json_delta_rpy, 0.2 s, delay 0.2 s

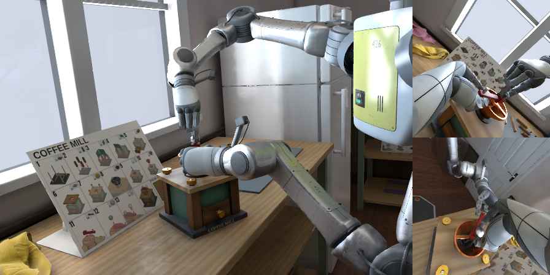R 549 -159 244, 0 -1 -100, -3 100 -1, 14, tips 15 29 134, 17 69 136, 7 49 68, -11 46 60. L 545 -79 215, 5 -97 -24, -100 -5 0, 9, tips 16 -33 135, 16 -68 136, 7 -47 80, -11 -43 71. Base. Camera 514 845 473, 0 -97 -23, -100 2 -8

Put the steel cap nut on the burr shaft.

{"right": {"position": {"x": 0.4, "y": 0.4, "z": -0.2}, "rotation": {"roll": 0.2, "pitch": 0.0, "yaw": 24.6}, "grip": 0.19, "thumb": {"thumb_x": 0.5, "thumb_y": 1.2, "thumb_z": 0.0}, "index": {"index_x": -0.4, "index_y": -1.4, "index_z": -0.1}, "middle": {"middle_x": 0.0, "middle_y": -1.2, "middle_z": 5.8}, "ring": {"ring_x": 0.0, "ring_y": -1.3, "ring_z": 3.9}}, "left": {"position": {"x": -0.2, "y": 0.4, "z": 0.2}}}
